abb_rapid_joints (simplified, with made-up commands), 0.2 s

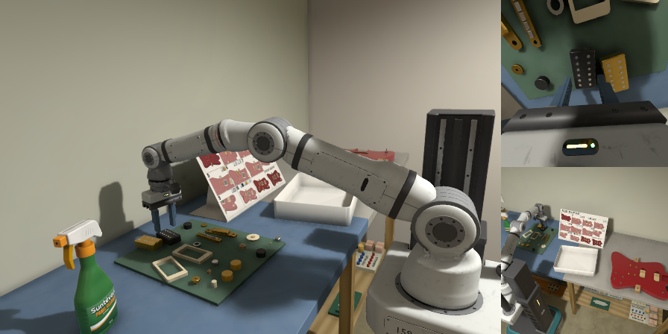R joints 83 63 43 -1 72 16, 143 -742 60, -1 -4 -100, 99 -17 0, 44. Torso joints 513. Base. Camera 797 40 501, -80 -55 -26, -55 83 -5
MoveAbsJ [83.5,62.5,43.0,-0.7,72.5,16.3], v10, fine, tool0;
g_MoveTo 44.4;
Set_torso [513.4];
Set_base [0.0,0.0,0.0];

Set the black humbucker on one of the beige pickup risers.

MoveAbsJ [83.5,63.4,44.1,-0.7,70.5,16.3], v100, fine, tool0;
Set_base [0.2,0.0,0.0];
